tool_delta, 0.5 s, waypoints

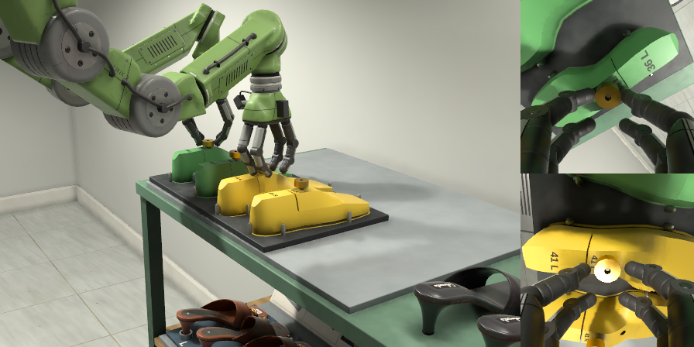R 17 370 1249, 4 100 -6, 73 1 68, 35, tips 18 -24 147, 18 26 147, -18 20 145, -18 -20 145. L -117 368 1482, 1 100 7, -100 0 6, 25, tips 18 20 147, 18 -20 146, -18 -20 146, -18 22 147. Base. Camera 474, 0 29 96, 100 0 0

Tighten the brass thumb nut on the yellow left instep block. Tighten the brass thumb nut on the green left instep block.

R500499500500500500499t500499500i500498500m500503501r500496501 L500500500500500500479t500475489i500532484m500532484r500468484 B500500500
